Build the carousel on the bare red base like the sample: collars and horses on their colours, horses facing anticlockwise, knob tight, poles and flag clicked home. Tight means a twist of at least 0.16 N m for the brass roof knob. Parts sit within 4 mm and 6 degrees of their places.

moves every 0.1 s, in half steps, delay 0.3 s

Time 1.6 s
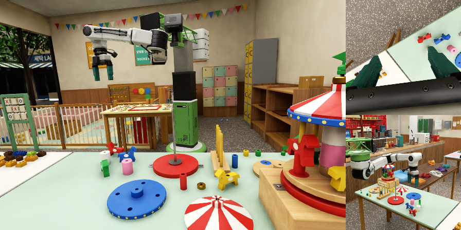C512 R407499509500600500588500452094e486456489

hold
R500494500
R500484500e500484500
R500468500e500468500
R501456502e500458500
R501446502e500452500
R500448500e500452500
R500452500e500454500
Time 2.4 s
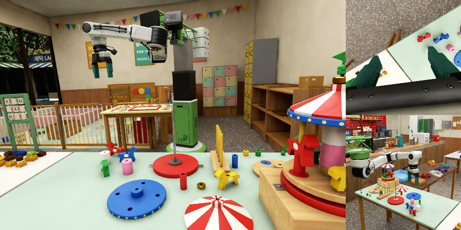C512 R407493509500600500588500452094e485450489

R500458500e500458500
R500460500e500458500
R500458500e500458500
R500458500e500458500
R501458502e500460500
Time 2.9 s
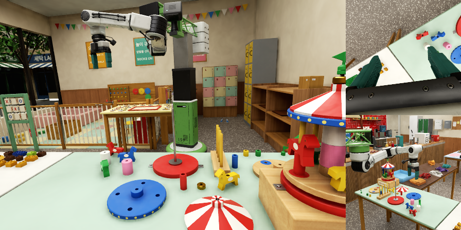C512 R407480509500600500588500452094e485438489

R501464502e500462500
R500476500e500472500
Re500486500
hold
hold
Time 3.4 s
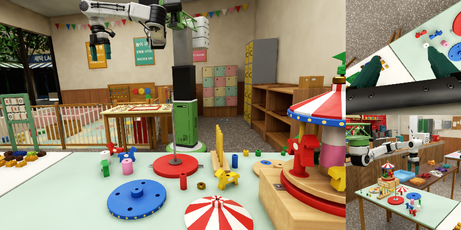C512 R407471509500600500588500452094e486428489

hold
hold
B501502502
B505509509
B511520521
R503500498 B517532532
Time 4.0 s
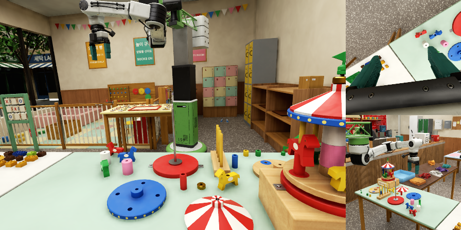C512 R407471509500600500588500453094e486427489

B522542541
B525549548
B526552552
B527553553
B526551551
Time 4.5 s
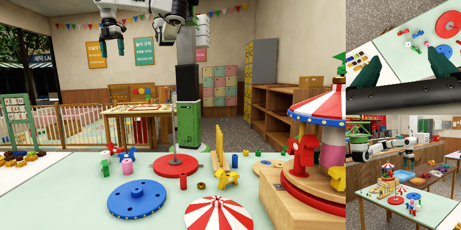C512 R440471478500600500594500465094e521427469

B523545546
B519537538
B514527528
B508515516
hold
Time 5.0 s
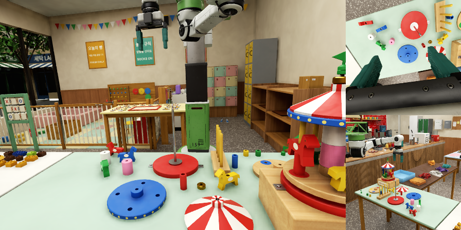C512 R491471444500600500598500482094e572427449

hold
hold
hold
hold
hold
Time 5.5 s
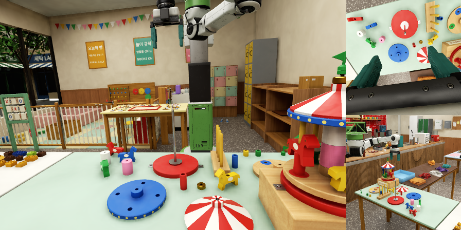C512 R499471440500600500599500485094e580427447

R518518488500504500500
R540542474500508500500
R565566457500514500500
R579582446500518500500e561568534
R588590440500520500500e562566541
R590592441500520500500e557558544
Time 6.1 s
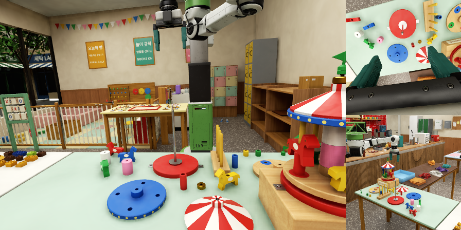C512 R504477436500600500598500481094e586433450

R590592441500520500500e549546542
R588594440500518500500e538542537
R586590441497518499500e532538534
R580580448497518499500
R562562460497514499500e510538520
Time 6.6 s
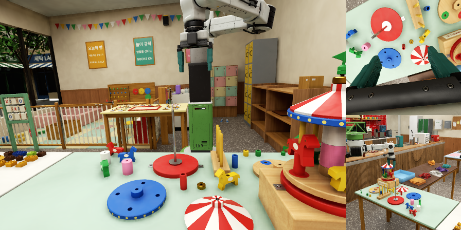C512 R527501420500600501593501463094e600448461

R541542471500508500500e507530514
R519518485500504500500e502514506
R507504496
hold
hold
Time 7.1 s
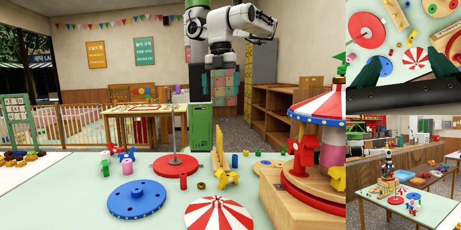C512 R544518409499600501588501453094e603456465

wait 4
R501498502
hold
R500498500
hold
R503502501500502500500
R518520502507512496500
R539544505513524491500
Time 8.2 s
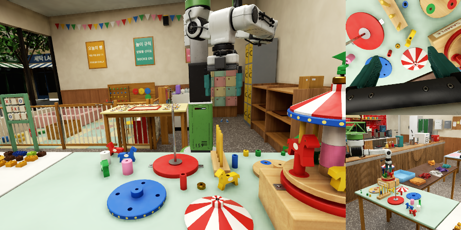C512 R544518408500600500588500452094e603456466

R562570507521538484500
R580590510525550479468
R589600509526554474500e477512484
R594600505524556470500e472512480
R595598503520556468500e468518480
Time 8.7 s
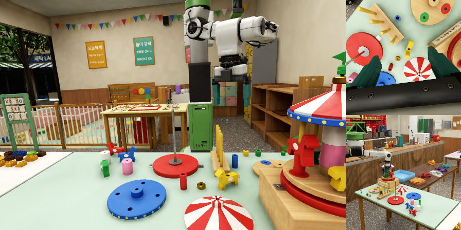C512 R556532410512599512572500431094e601459465

R594598501517556467500e470522486
R595598500513556465500e468530487
R593596496510556465500e470534494
R589592497506554465500e469540496
R580584495503550467500
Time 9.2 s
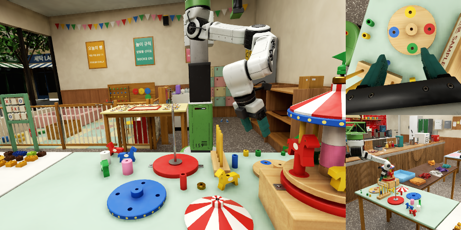C512 R582559410547587514530500404062e593464460

R561566494500540474500
R538544496498526482500
R518520498497514492500
hold
R499500498
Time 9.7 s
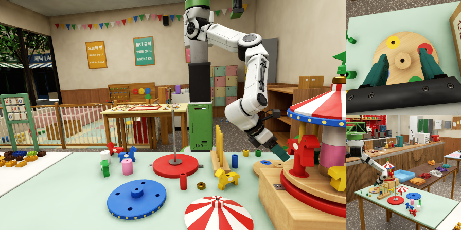C512 R600578409570571494491500400062e586474460

hold
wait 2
R497510507
R497522514
R498530511
R501534504500500500460
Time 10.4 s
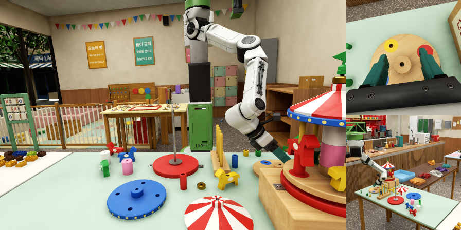C512 R601579409570571492489500401062e586475461

R498534501500500500460
R500530500500500500460
R500518500
hold
R500498500500500500460
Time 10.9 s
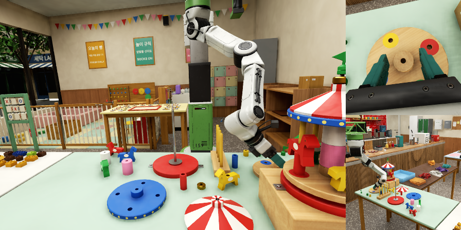C512 R600587411570571492489500401062e581482462

R500498500500500500460
R500498500500500500460
hold
hold
hold
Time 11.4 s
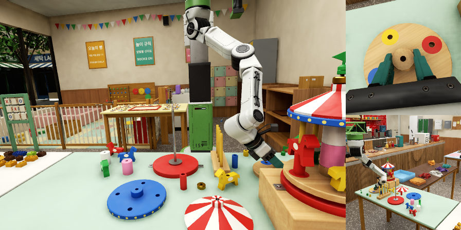C512 R600589411570571492489500401040e581483462

R500476500
R500450500e533458493
R497422499500502500500e548436490
R488406503500506500500e555424493
R471392507500516500500e563424504
R453384509499528498500e559422509
R436386511499538498500e545414504
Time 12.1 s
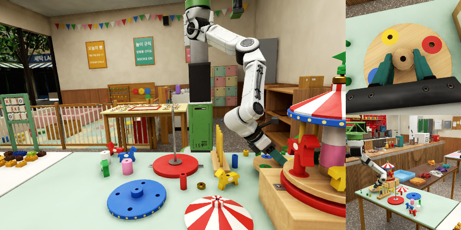C512 R600578411570571491487500401040e590471461

R423394514500546500500e527412494
R414406518502552499500
R405414519502556499500e517450503
R396422520500558500500e531490525
R394426521500560500500e531506530
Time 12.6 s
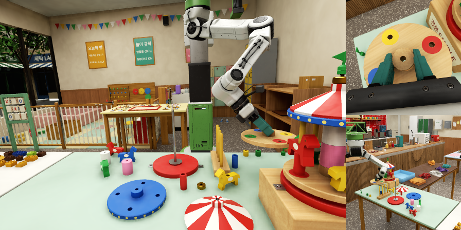C512 R584549414563571469457499410040e601449461

R393430522499562498500e521506522
R387434524497564499500e515506516
R383440526498564501500e511502510
R382444527500566500500e501498502
R380450528500568500500e495496496
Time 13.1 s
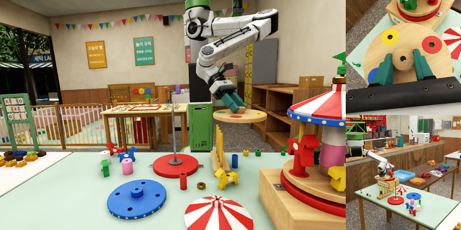C512 R557530420538571440416500446040e607448467

R377454530500568500500e492498491
R374460534500570500500e489504490
R373466535500570500500e482500483
R378480537500568500500e474492474
R390494533501562502500e475504480
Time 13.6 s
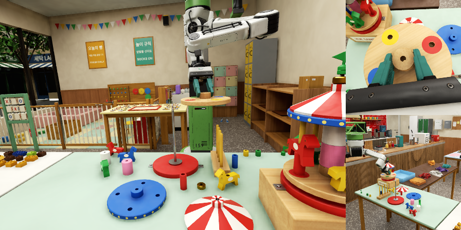C512 R525516428497571429400500505040e606447465

R429516523501540502500e486524493
R469528511501518502500
R491524504500506500500
hold
hold
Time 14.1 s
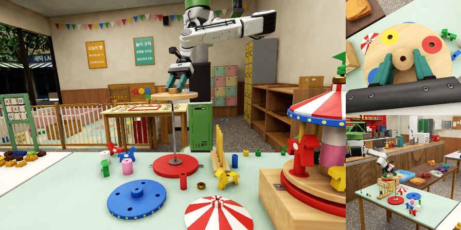C512 R500515436463571439415500552040e601450462

hold
hold
hold
R502500499
hold
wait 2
